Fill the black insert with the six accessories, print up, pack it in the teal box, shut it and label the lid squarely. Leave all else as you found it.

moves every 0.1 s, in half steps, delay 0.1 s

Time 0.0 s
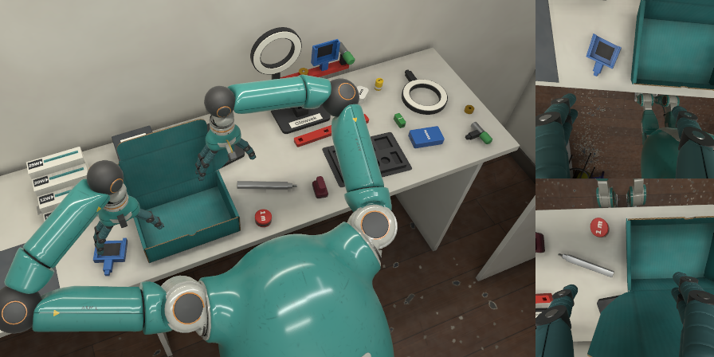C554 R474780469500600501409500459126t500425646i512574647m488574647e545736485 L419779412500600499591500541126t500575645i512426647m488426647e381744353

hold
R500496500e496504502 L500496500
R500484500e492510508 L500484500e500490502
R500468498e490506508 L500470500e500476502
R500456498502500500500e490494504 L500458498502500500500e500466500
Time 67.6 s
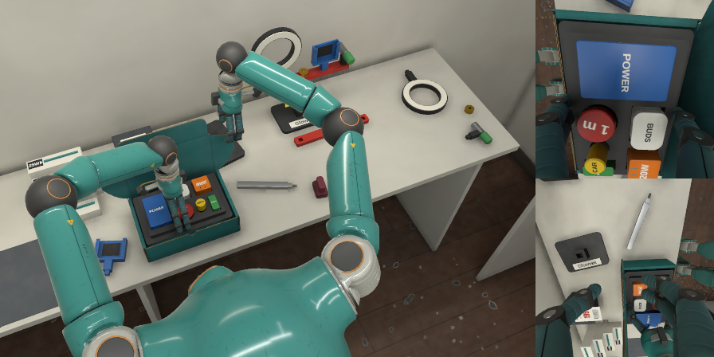C554 R476764485491599496538500408049t500462645i512528647m488528647e543725451 L439803448500600500461500592126t500571647i512426646m488426646e398713394

Rt500512500i500497500 L500508500
Rt500501500i500496500m500496500 L500508500
Rt500506498i500492498m500492498 L500508500
Rt500503500i500498500m500498500 L500508500500498500500
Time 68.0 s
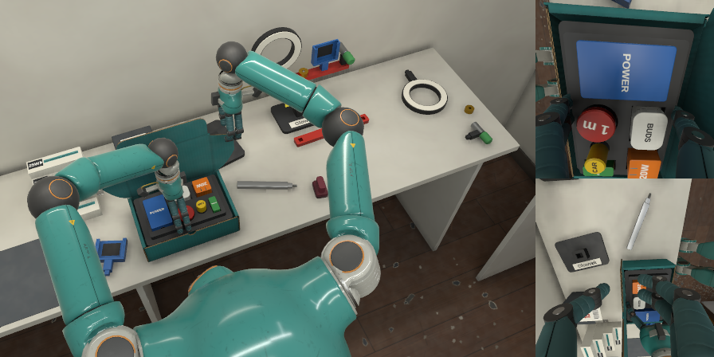C554 R476764485491599496538500408038t500470646i512525647m488525647e543725451 L439805448500600500461500592126t500571647i512426646m488426646e398714395

Rt500510498i500495499m500495499 L500508500
Rt500500501i500502501m500502501 L500508500
Rt500500501i500503501m500503501 L500508500
L500508500t500469505i500523506m500523506
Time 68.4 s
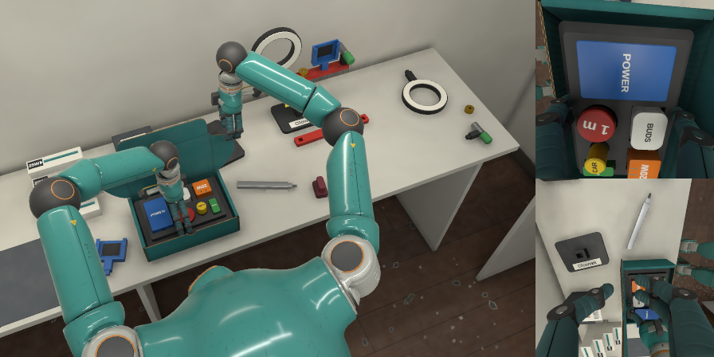C554 R476764485491599496538500408029t500476645i512522646m488522646e543726451 L439808448500600500460500592126t500571647i512426646m488426646e399715395

Rm500503500 L500508500
Ri500501500 L500508500
L500508500
L500510500
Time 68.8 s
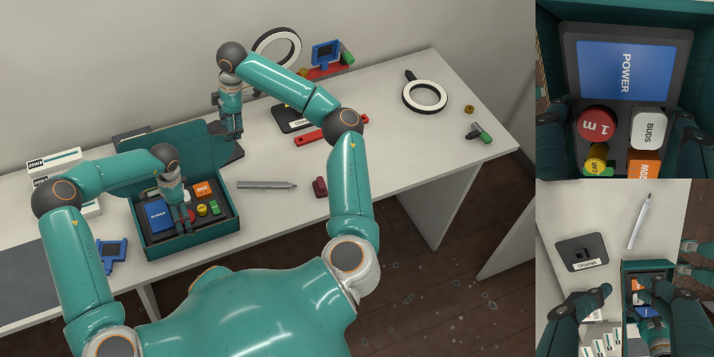C554 R476764485491599496538500408034t500474646i512525647m488525647e543726451 L439810448500600500460500592126t500571647i512426646m488426646e399717396

L500510500
L500508500
L500506500
L500508500
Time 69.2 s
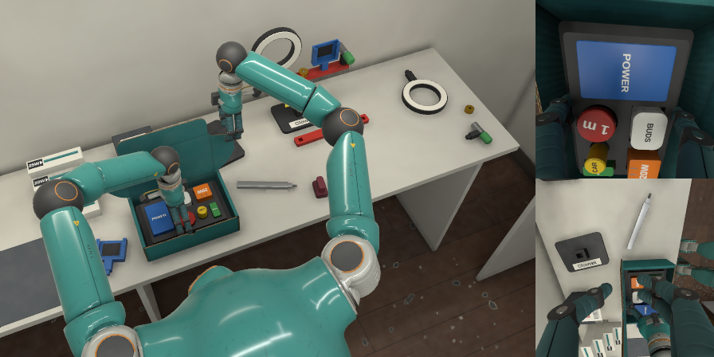C554 R476764485491599496538500408034t500474646i512525647m488525647e543726451 L439813448500600500460500592126t500571647i512426646m488426646e399718396

L500508500
L500508500
L500508500
L500508500
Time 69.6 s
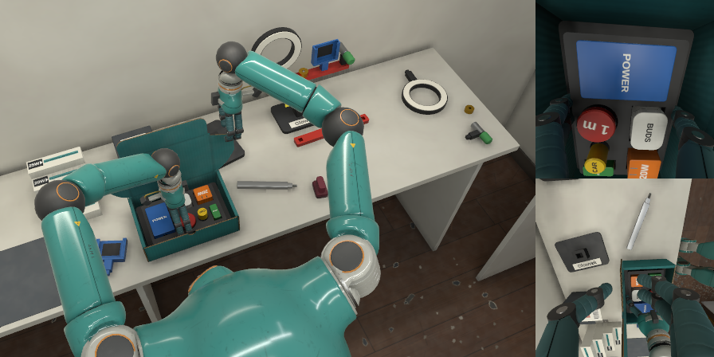C554 R476764485491599496538500408034t500474646i512525647m488525647e543726451 L439815448500600500460500592126t500571647i512426646m488426646e399720397

L500508500
L500508500
L500508500e506500502
L500508500
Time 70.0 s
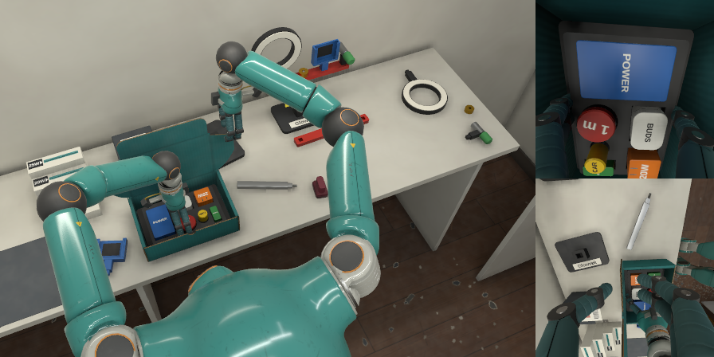C554 R476764485491599496538500408034t500474646i512525647m488525647e543726451 L439818448500600500460500592126t500571647i512426646m488426646e400721397

L500508500
L500510498
L500508500
L500508500
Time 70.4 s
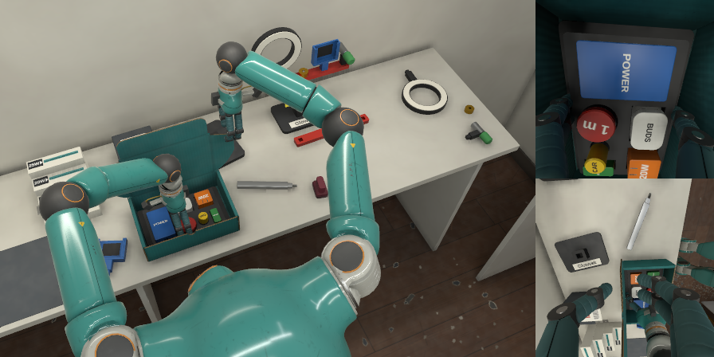C554 R476764485491599496538500408034t500474646i512525647m488525647e543725451 L439820448500600500460500592126t500571647i512426646m488426646e400722398

L500508500
L500508500
L500510498
L500498500
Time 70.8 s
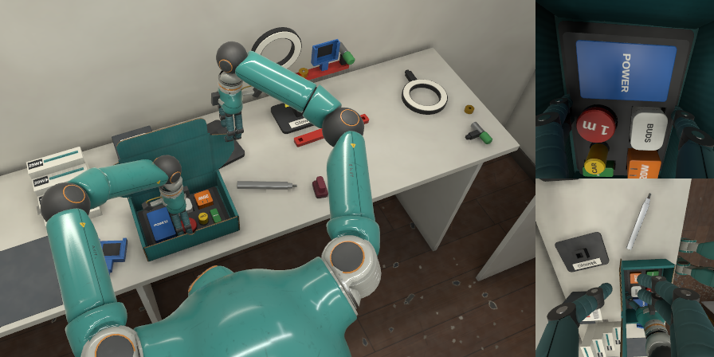C554 R476763485491599496538500408034t500474646i512525647m488525647e543725451 L439821449500600500460500592126t500571647i512426646m488426646e401723398

hold
L500498500
hold
hold
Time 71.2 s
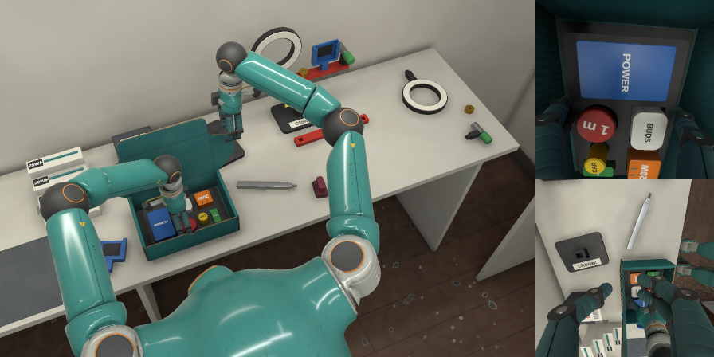C554 R476764485491599496538500408034t500474646i512525647m488525647e543725451 L439821448500600500460500592126t500571647i512426646m488426646e401723398

hold
L500500498t500484504i500511504m500511504
Lt500501500i500500501m500500501
Lt500502500i500499500m500499500
Li500499500m500499500
L500496500
L500490500
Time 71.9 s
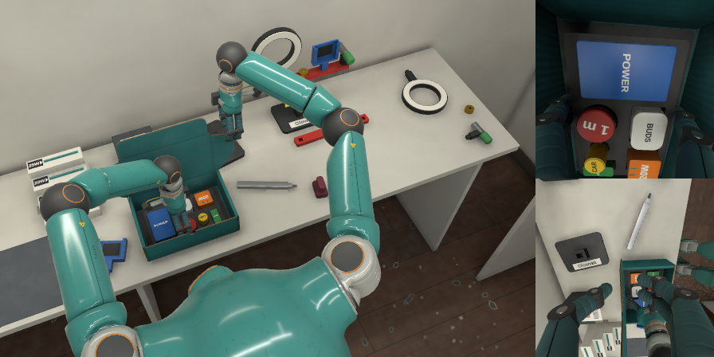C554 R476764485491599496538500408034t500474646i512525647m488525647e543725451 L439821448500600500460500592126t500572647i512424646m488424646e400723398

L500482502
L500472502i500500499
L500464500t500493502i500510503m500510503
L500460500t500482504i500518505m500519505
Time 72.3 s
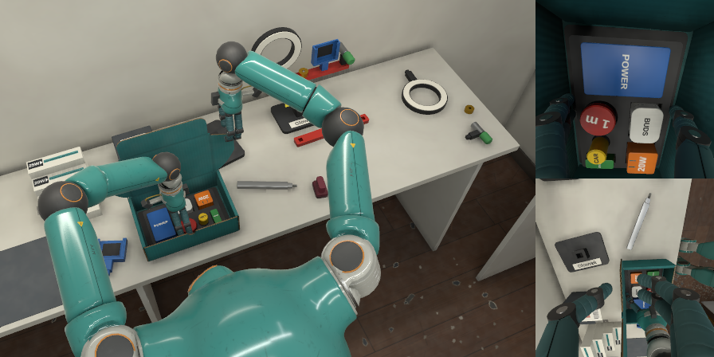C554 R476763485491599496538500408034t500474646i512525647m488525647e543725451 L439817448500600500460500592126t500572647i512424646m488424646e400721397

L500454498t500482504i500517505m500518505
R500500500 L500446496t500476503i500520504m500520504
L502444496t500511496i500492497m500492497
L504452490t500505498i500498499m500498499
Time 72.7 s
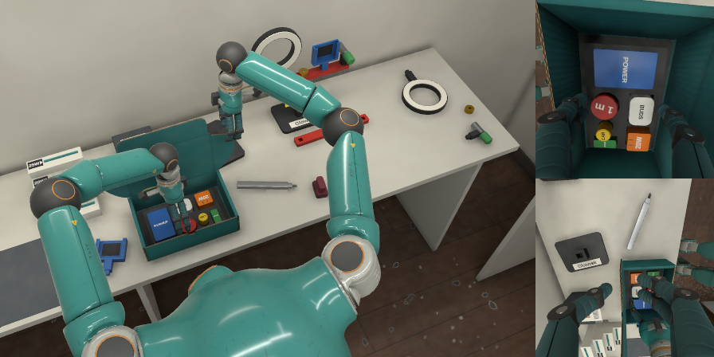C554 R476764485491599496538500408034t500474646i512525647m488525647e543725451 L439807448500600500460500592093t500553651i512442651m488442651e399715395

L504466488t500517494i500488495m500488495
L498476494500502500500t500499496i500503497m500503497
L490476496502504500500t500491496i500504497m500504497
L480464494504504500500t500487499i500508499m500508499
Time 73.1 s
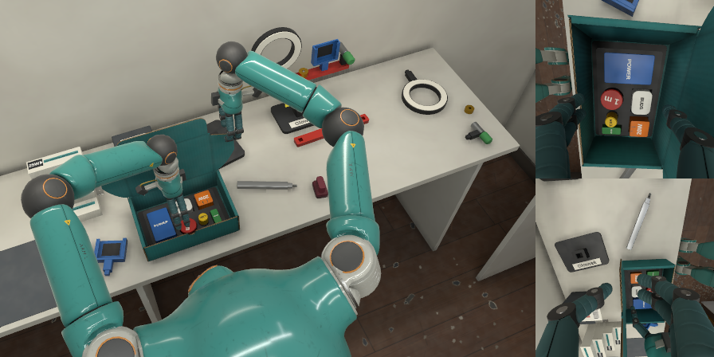C554 R476764485491599496538500408034t500474646i512525647m488525647e543725451 L440799446500600500461500592108t500563647i512437648m488437648e397710393

L470448488506500500500t500490499i500510499m500511499
L460436482i500512500m500512500
L452428478504496500500t500497500i500512500m500512500
L448426476504492498500t500497500i500512500m500513500e461456444
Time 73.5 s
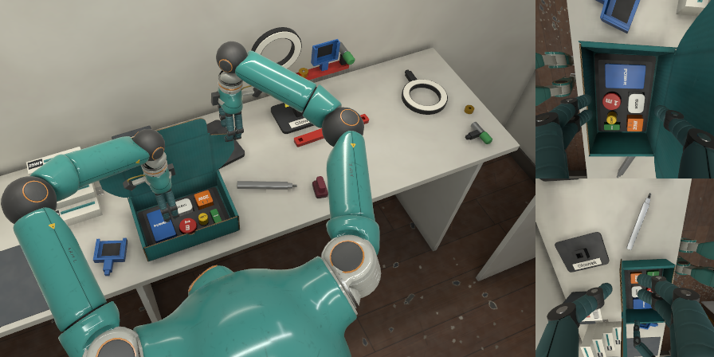C554 R476763485491599496538500408034t500474646i512525647m488525647e543725451 L433788444500600504462497592083t500550645i512449646m488449646e391703386

L442424479504492496500t500495500i500512500m500512500
L438426485504494496500t500493500i500512500m500512500
L436434495502496498500t500492500i500512500m500512500
L434438511500498498500t500492500i500512500m500512500
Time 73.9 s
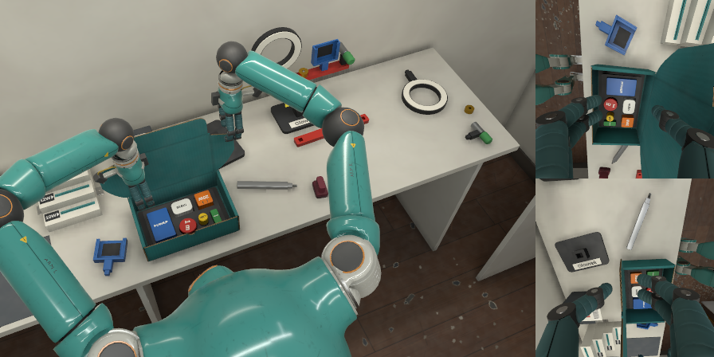C554 R476763485491599496538500408034t500474646i512525647m488525647e543725451 L421772440502600507457494590065t500545645i512462647m488463647e382695373

L432452527498502496500t500489500i500505500m500505500
L432468545498506494500t500488500i500505500m500505500
L440488553496508494500t500491500i500501500m500501500
L450504550496508494500t500491498i500510498m500510498
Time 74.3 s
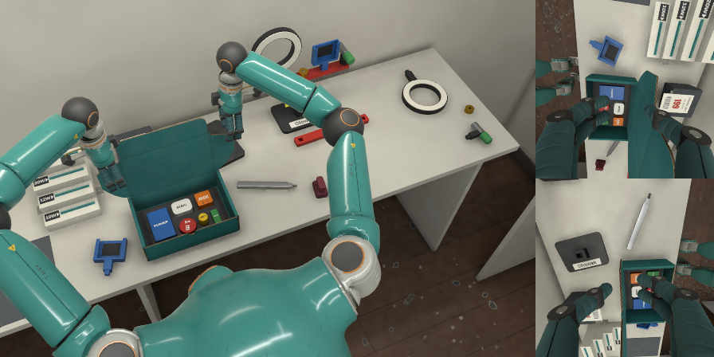C554 R476763485491599496538500408034t500474646i512525647m488525647e543725451 L406761445506600507458496591044t500533646i512472647m488472647e379696371

L464512538496506496500t500497500i500502500m500501500
L478512520t500493499i500505499m500505499
L488508508500500500500t500485496i500509498m500509498
Lt500500501i500498501m500498501
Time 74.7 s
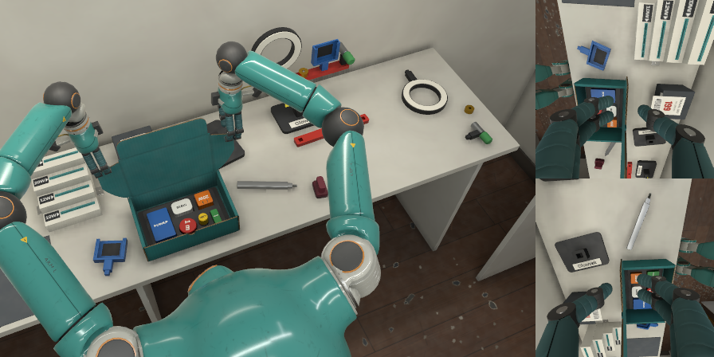C554 R476764485491599496538500408034t500474646i512525647m488525647e543725451 L398763453509600503462501592032t500526645i512477646m488477646e382702377

Li500496501
hold
hold
R498510502t500506500i500494500m500495500 L500512502500502500500
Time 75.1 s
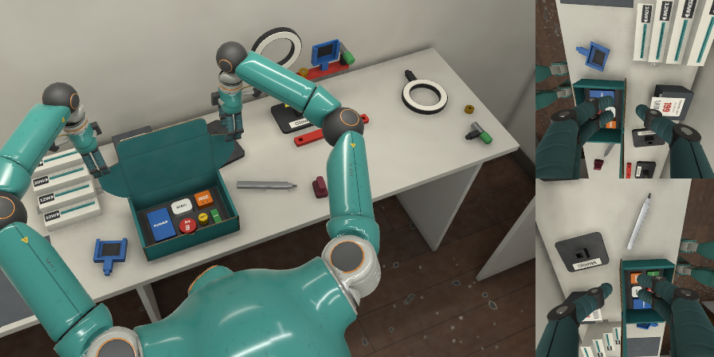C554 R476763485491599496538500408034t500474646i512525647m488525647e543725451 L397763454509600504462500592032t500525646i512476646m488476647e382702378

R494524504 L502526502t500495500i500504500m500505500
R492538506500498500500 L502542502500502500500t500494500i500505500
R494544506t500506500i500494500m500495500 L500550502500504500500i500509500m500506500
R496544504i500495500m500495500 L500550502t500494500i500505500m500506500e498514504
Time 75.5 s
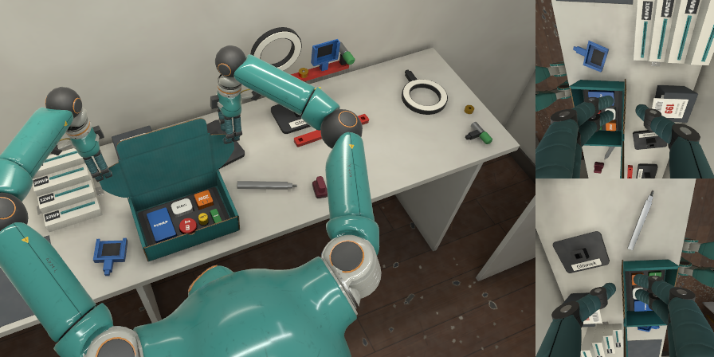C554 R475768486491599496539500408024t500480646i512520647m488521646e542728451 L398768454509599503463500593027t500522646i512478647m488479647e381705378

R498540500m500495500 L500542502t500495500i500505500m500505500
R500530498t500502499i500498499m500499499 L500532500t500497499i500501499m500502499
R500520500t500506498i500495498m500496499 L500524500t500493497i500505498m500505498
R500510500t500505500i500495500m500496500 Lt500495500i500505500m500505500
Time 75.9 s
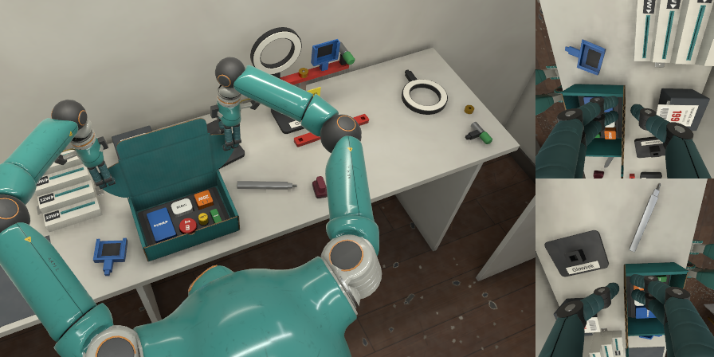C554 R474777486491599496539500408015t500484646i512515647m488516646e543732452 L398778454510599503464501593015t500516646i512484646m488484647e380708379

R500504500m500497501 Li500503501m500504501
Rt500503501i500497501m500497501 Lt500498501i500502501m500503501
Rt500504500i500495500m500496500 Lt500496500i500504500m500505500
Rt500505500i500495500m500495500 Lt500495500i500505500m500506500
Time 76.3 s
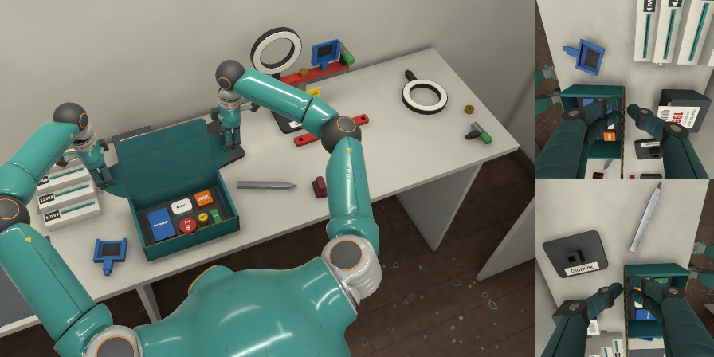C554 R474778486491599496539500408006t500489645i512511647m488513647e543733452 L398779454509599503464500593007t500512645i512487646m488488647e380708380

Rt500505500i500495500m500495500
Rt500499500i500500499m500495500 Lt500498500i500505500m500500499
Rt500502499i500497499m500497500 L500502500t500497498i500502499m500504498
Rt500508496i500493497m500496498 Lt500491495i500506497m500508496
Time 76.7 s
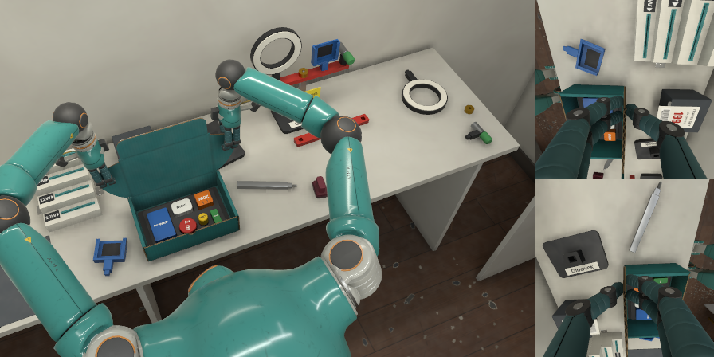C554 R474778486491599496539500408001t500491646i512509647m488508647e543733452 L398779454510599503464500593000t500509646i512491647m488491647e380708380

Rt500514494i500489496m500493496 Lt500486493i500509495m500512495
Rt500517491i500487494m500490494 Lt500486493i500510495m500512495
R500500500500502500500t500516492m500490495 L500500500502498500500
R500500496500512500500 L502500496502488500500
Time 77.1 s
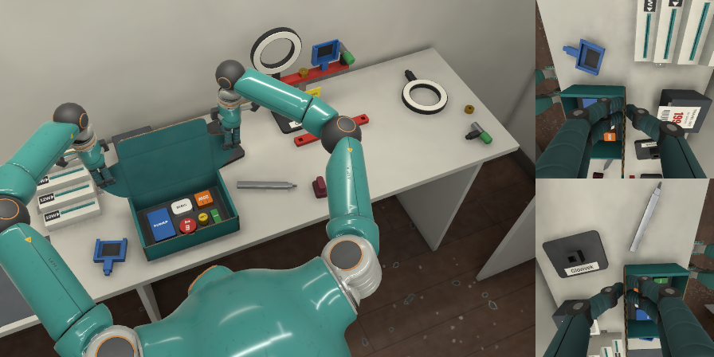C554 R474778487491599496539500408000t500493645i512508647m488508646e543733452 L398779454510599503464500593000t500507645i512492646m488492646e380708380

R502498490500524500500 L506500492500476500500
R504498484500538500500 L510500488500460500500
R504498478500552500500 L514500484500448500500
R500498476500558500500e520494498 L516500484500442500500
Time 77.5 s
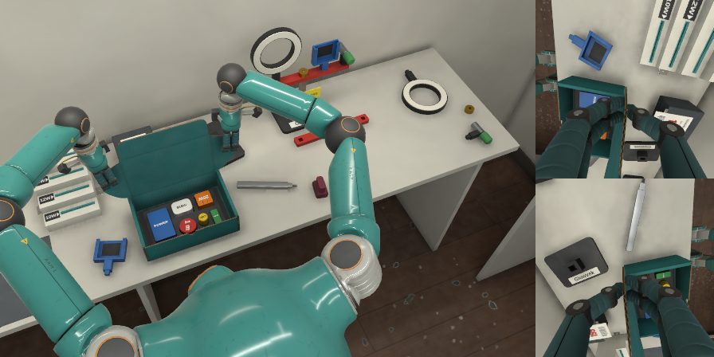C554 R475778484490600499517500402000t500493645i512507646m488508646e545733452 L399779452508600506444500583000t500507645i512493646m488492647e379706378

R498498474500560500500e514492498 L518498484500440500500
R494498474498560500500e508494500 L522498486500440498500
R490500474498560500500 L524500490502440498500t500486493i500507497m500513494
R488500476498558500500 L524500492502440500500
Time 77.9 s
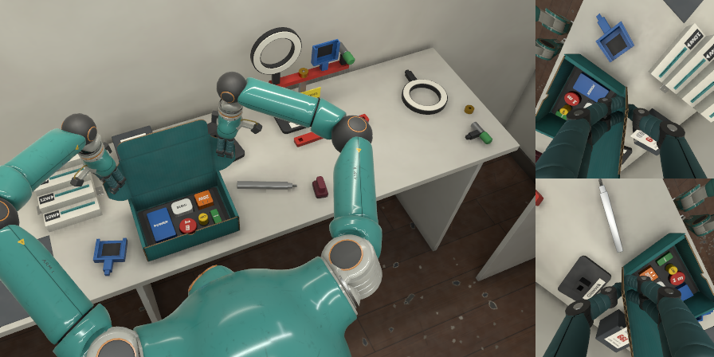C554 R475778480491600503472500404000t500493645i512506646m488508646e549732451 L402779449505600509413500550000t500508645i512493645m488492647e379702375

R486498478500558500500 L524498494500440500500
R484498478500558500500 L526500498500442498500
R482498480500558500500 L526500500500442498500e528476512
R480500482498560500500 L526500502500440498500
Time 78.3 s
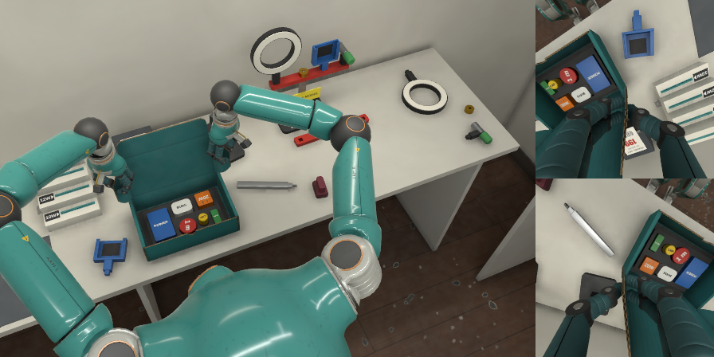C554 R472778475493599507434500425000t500493645i512507646m488508646e548732452 L407779447501600510400500508000t500508645i512493646m488493646e382697375

R480500484498560500500 L526500504500440500500
R478500488500558500500 L526500508500440500500
R478500490500556500500 L524500510502444500500
R482500492500546500500e476492498 L518500508502454500500
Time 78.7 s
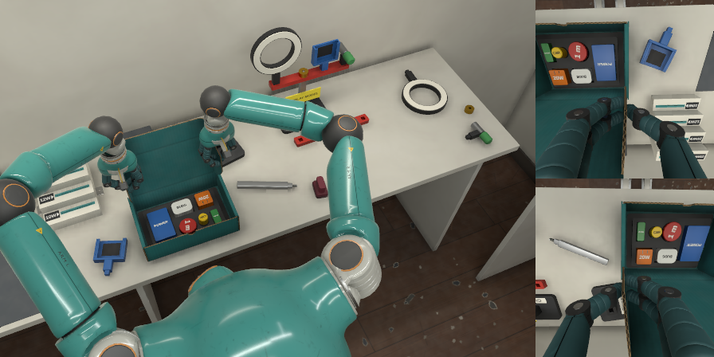C554 R468778472496599509408500461000t500493645i512507646m488508646e544732452 L412779448496600509407500464000t500508645i512493646m488493646e389693378

R486500494500532500500t500512495i500492497m500492497 L514500506500468500500t500489495i500506498m500508497
R492500496500516500500t500504498i500497499m500497499 L508500504500484498500t500496498i500502499m500503499
R496500498t500499500i500501500m500501500 Lt500501500i500499500m500499500
Rt500498500i500502500m500502500 Lt500502500i500498500m500498500
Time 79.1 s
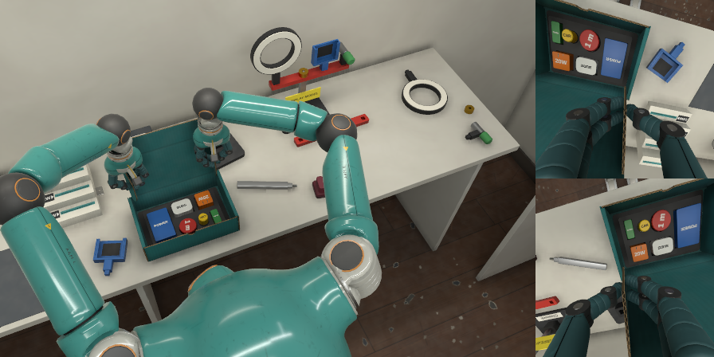C554 R466778471498599510402500480000t500492646i512507647m488508646e540731452 L414779449495600508416500445000t500508645i512492646m488492647e393691380

R498500500500500500500t500497500i500504500m500504500 Lt500503500i500497500m500496500
Rt500497499i500505500m500505500 Lt500503500i500495500m500495500
Rt500493499i500507500m500506500 Lt500506499i500494500m500494500
Rt500494499 Lt500506499m500495500
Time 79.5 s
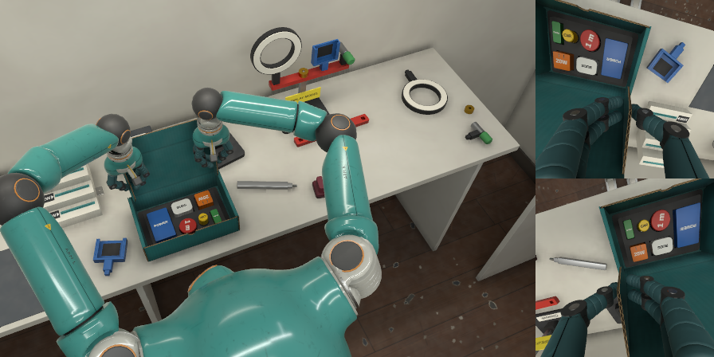C554 R466778471498599510402500481008t500486646i512511647m488512646e540731452 L414779449495600508416500446008t500513646i512489646m488488647e393691380

R500500500t500495499i500504500 Lt500505499i500497501
Li500498501
R502498500500498500500t500500499 L500498500
R504494502500488500500t500502499 L498494498500510500500t500498500
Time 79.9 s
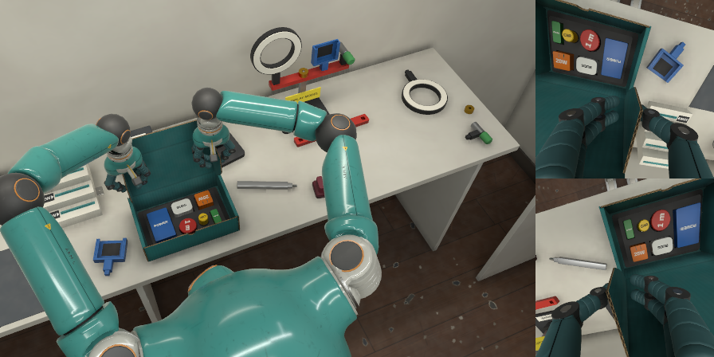C554 R466778471498599510402500480019t500479645i512516647m488516646e540731452 L414779449495600508416500446019t500521645i512484647m488485647e393691380

R508486504500476500500t500496499i500506500m500506500 L492486496500524502500t500504500i500494500m500493500
R514470506500460500500t500493499i500509500m500509500 L486470492500542502500t500507500i500491500m500491500
R520456508500448500500t500493500 L480456492500554500500t500507500
R520452512500442500500t500495500 L478452494500558500500t500505499
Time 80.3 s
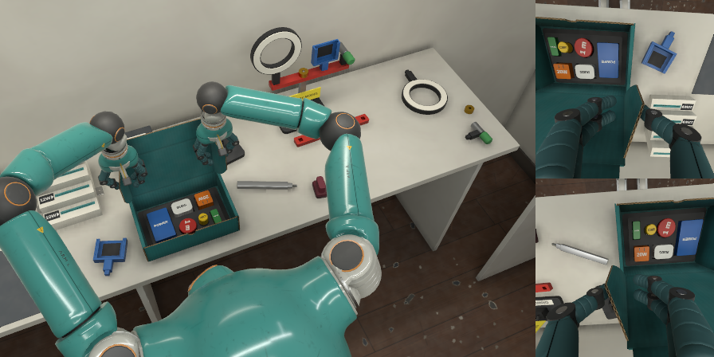C554 R469772473495599509412500453033t500473645i512523647m488522646e543728451 L411773448497599510404500472032t500527646i512478647m488477647e388690375

R516456518502442502500t500498500 L476456498500558500500t500502500
R512472522504444504500t500502501 L476470506504556502500t500498500
R510486526504446504500 L474488512506554502500
R508496528506448504500 L474496514506552500500t500497500
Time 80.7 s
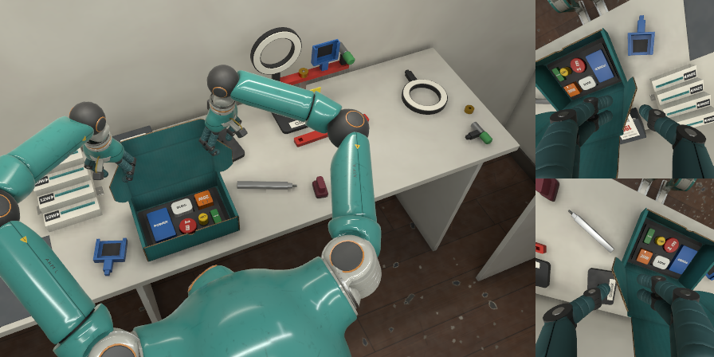C554 R472765476490599508435500424035t500472645i512525647m488524646e546726451 L407766449501599513400500509035t500528645i512476647m488476647e384691372

R508496528506448506500e516498500 L474496514506552500500
R508496530506448506500t500501500 L474496514508552502500
R508496528506448506500 L474498514508552502500
R508498528506448506500 L474498514508552500500
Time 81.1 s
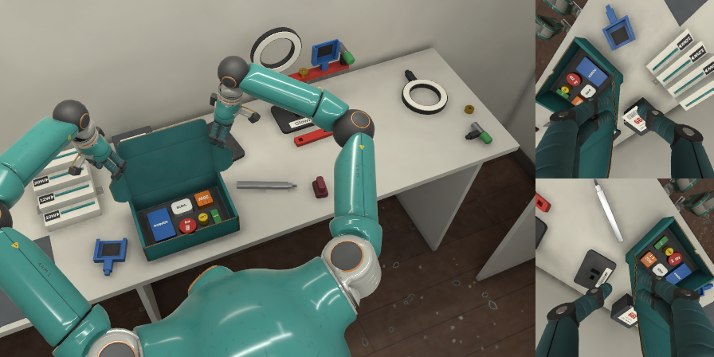C554 R474764483483598507474502404033t500474646i512525647m488524646e550727451 L400765452507598517414498551033t500526645i512475647m488476647e378697371

R506498530506446506500 L474498514508552500500
R506498530506446506500 L474496516506554500500
R506498528506450506500 L476496514506552502500e496518508
R506498522506460504500 L482500512506540502500e498512504
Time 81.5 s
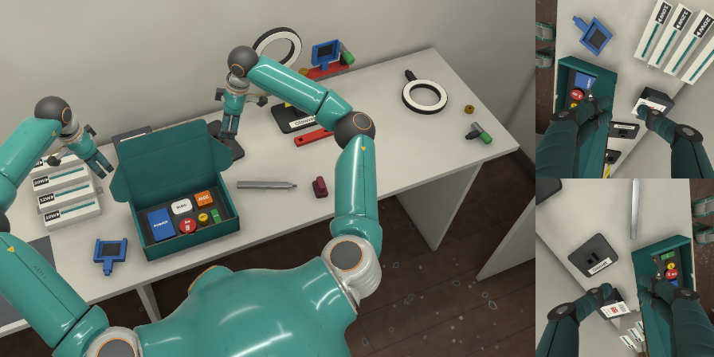C554 R475764489477597503509505400033t500474646i512525647m488524646e550728451 L395765455514597517437495577033t500526645i512475647m488476647e376702371

R504498514504472502500 L488498508504528500500e500508504
R502498508502486502500 L492498504502516500500
R500500502
hold
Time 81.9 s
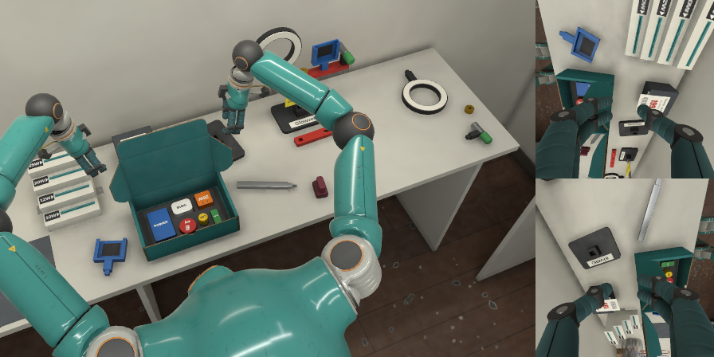C554 R476764491475597501526508404033t500474646i512525647m488524646e549729451 L393765457517597517452493587033t500526645i512475647m488476647e376704372

hold
R498512496500494500500 L504514498502502500500
R496528494502490500500 L508528498504506500500
R496542492502490502500 L508542498504508500500
R496544492502490504500 L508544498504510500500
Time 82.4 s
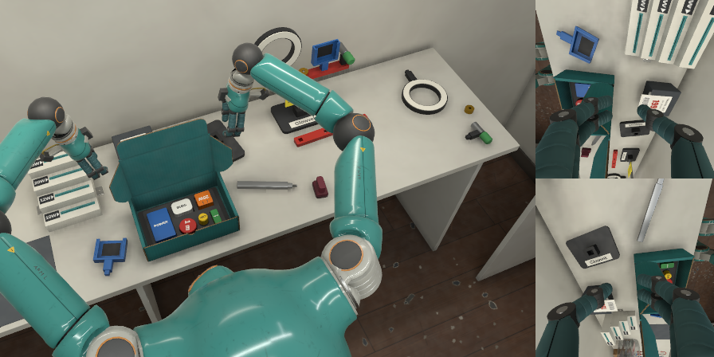C554 R475766491475597501529508405033t500474646i512525647m488524646e550731451 L394768456517597518454492588033t500526645i512475647m488476647e375705372

R496532490504484506500 L512534496506518498500
R494514484506474506500e514506498 L516516494508524498500
R490504480506468506500 L520506492510530498500
R486500478504466508500 L524500492510534500500
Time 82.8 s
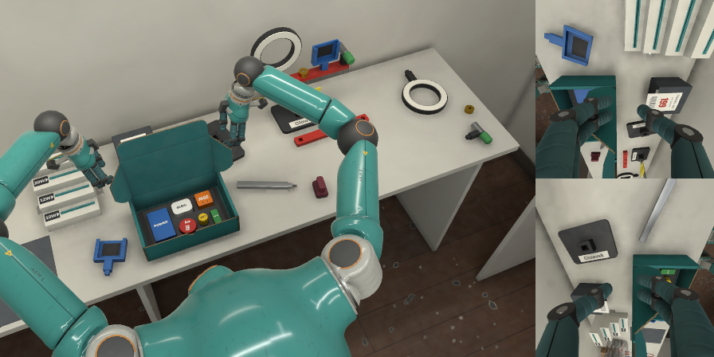C554 R474773488472596500541512410033t500474646i512525647m488524646e553735451 L397775456521596520465488593033t500526645i512475647m488476647e372708371

R484502476504466508500 L528502494508536500500
R482500478504466506500 L530500498508536500500
R482500476504464506500 L532500498506536500500
R482500474506466506500m500500501 L532502494506534500500
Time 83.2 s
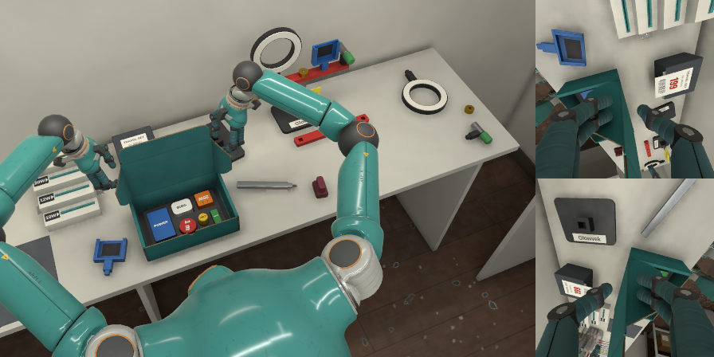C554 R470773483468594495563518424033t500474646i512525647m488524646e553736451 L403775454526594521491481598033t500526645i512475647m488476647e371710370

R490504468506472504500 L530504484506528500500
R500508462504480502500 L526508474506520500500
R508514462502488502500m500499500 L522514470506512502500
R512522464502492502500 L520520468504508502500
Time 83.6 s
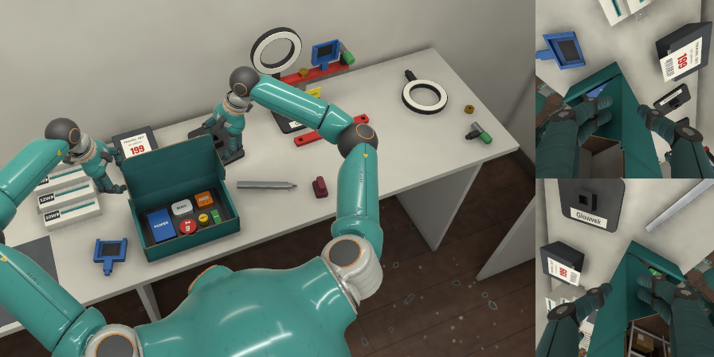C554 R469774477467594492577522440034t500474646i512525647m488525647e554738451 L408776451530594519512477597033t500526645i512475647m488475647e370711369

R512528468504494502500 L518528470502506500500
R510532470m500499500e526510496 L514534474502504502500m500501500
R508534474502496500500e522510496 L512538476502502502500e494502490
R510538478502496500500e518514494 L510538478502504502500
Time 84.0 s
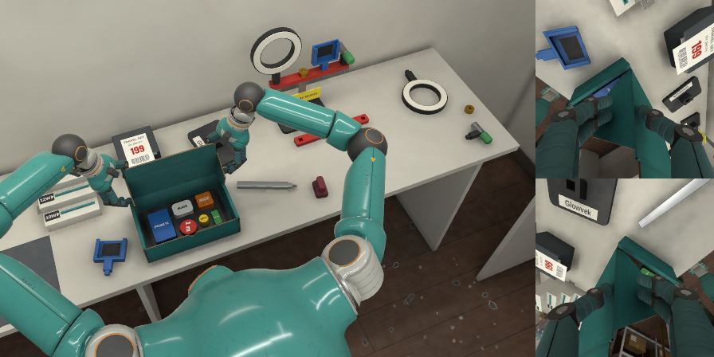C554 R471780470466594493579525445034t500474646i512525647m488525647e560741450 L412781445529594520518474595033t500526645i512475647m488475647e367712365

R510540482504496500500 L506538482502504502500
R510540482504496500500 L506540482502504502500m500502500
R510540484504494500500m500498499 L504540484502504504500
R510536488502494498500t500502499m500499499 L502536486502506504500
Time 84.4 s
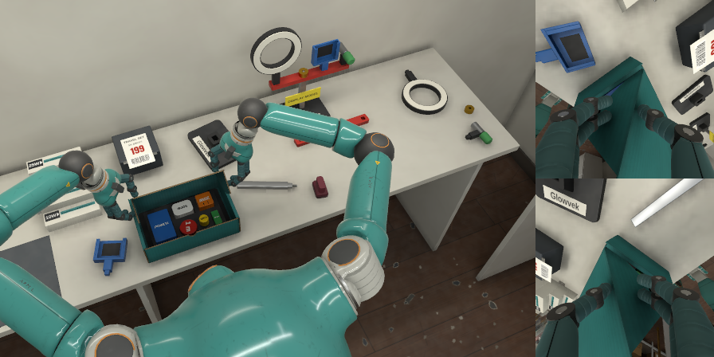C554 R473789465466594495582527449034t500473646i512525647m488525647e565745448 L414790440528594521522473594034t500526645i512475647m488474647e366714363

R512534490 L500532486498504502500t500499500m500503500
R512532490496498496500m500501500 L498530484494502498500m500501500
R512524494492498494500 L498524488490502496500
R510516498490498494500 L496516492490502496500t500498500m500499500
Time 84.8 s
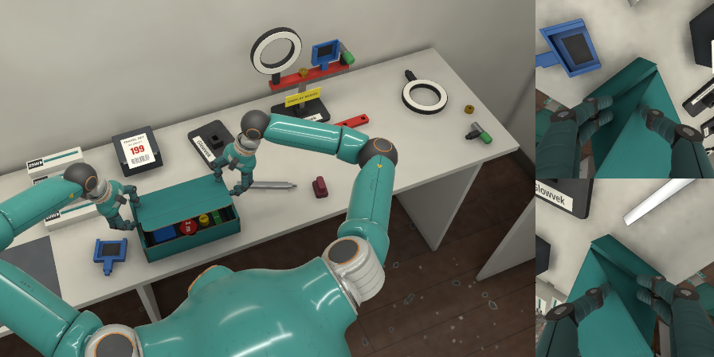C554 R475796463468594493584525451034t500473645i512525647m488524646e566748447 L414797436529594518524475594033t500527646i512475647m488477647e365717364

R506510500t500503500 L498508496494500498500
R502504500
hold
Lt500497500
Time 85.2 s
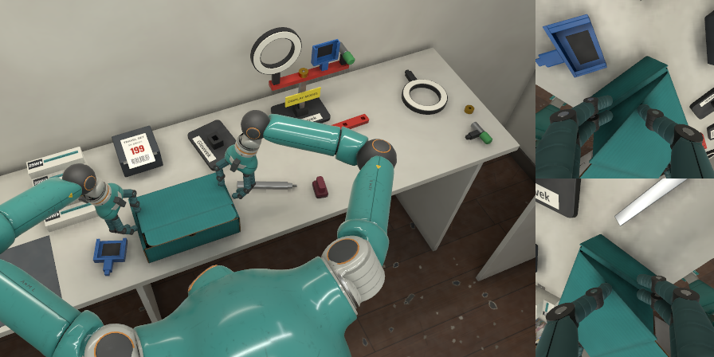C554 R476797463469595489584522451034t500474646i512525647m488524646e565748447 L414798436530594514524478594034t500526646i512475647m488476647e365718364

L498498500
L488486498
Rt500503499 L478472498500502500500t500501500i500496500m500496500
L482466506506508500500t500512500i500488500m500488500
L492472512510516500500t500521500i500480500m500480500
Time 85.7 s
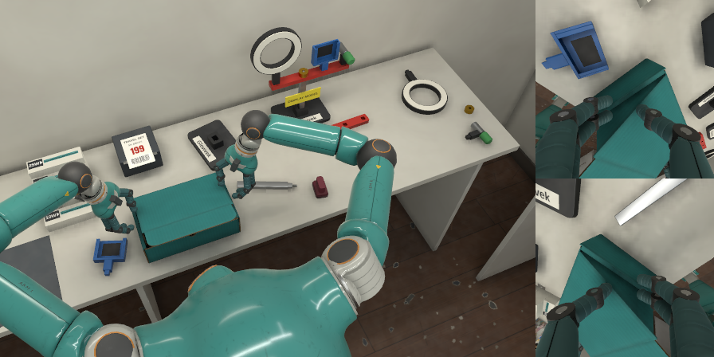C554 R476797463469595489584522451033t500474645i512525647m488524646e565748447 L410794436530594514526477594034t500525646i512474647m488474647e364717362

L502474520518530500500t500524500i500478500m500477500
Rt500503500 L506472526524540500500
L510474528528546500500
L512478530528548500500t500504499
